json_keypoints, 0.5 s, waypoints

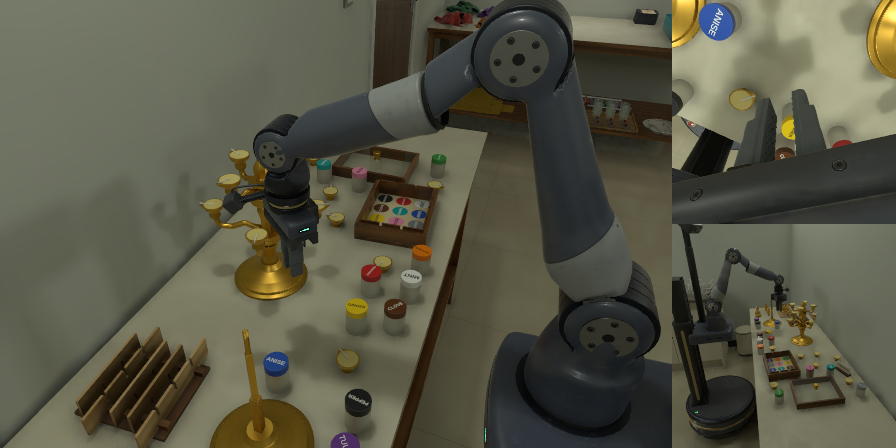R 525 -34 197, -1 0 -100, 71 -70 0, 17. Base. Camera 263 566 729, 24 -79 -57, -96 -29 0
{"arm": {"points": [525.7, -33.9, 317.2, 511.5, -21.6, 197.3, 537.7, -47.3, 197.1]}, "base": [0.0, 0.0, 0.000]}

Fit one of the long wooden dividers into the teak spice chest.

{"arm": {"points": [648.0, 105.8, 259.5, 629.2, 107.8, 139.6, 665.5, 102.2, 139.4]}, "base": [-0.1, -0.1, 0.000]}
